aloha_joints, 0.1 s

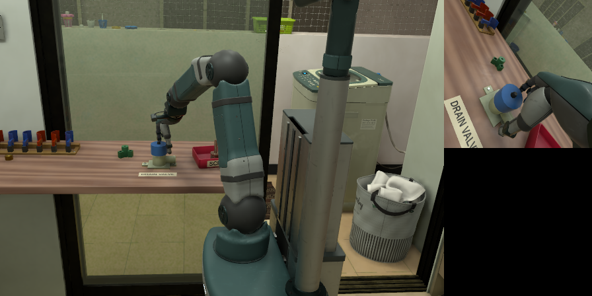R joints 70 13 107 23 -2, 264 -514 78, -1 -1 -100, 36 -93 0, 57, tips 15 -2 124, 16 95 125, 6 44 74. Torso joints 475. Base. Camera 218 878 622, -11 -92 -37, -99 10 4
[1.218, 0.228, 1.864, 0.401, -0.026, 0.59, 0.015, -0.002, 0.124, 0.016, 0.095, 0.125, 0.006, 0.044, 0.074, 0.475, 0.000, 0.000, 0.000]

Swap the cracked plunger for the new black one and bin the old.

[1.184, 0.244, 1.845, 0.391, -0.202, 0.60, 0.015, -0.002, 0.124, 0.015, 0.096, 0.125, 0.006, 0.044, 0.074, 0.475, 0.000, 0.000, 0.000]
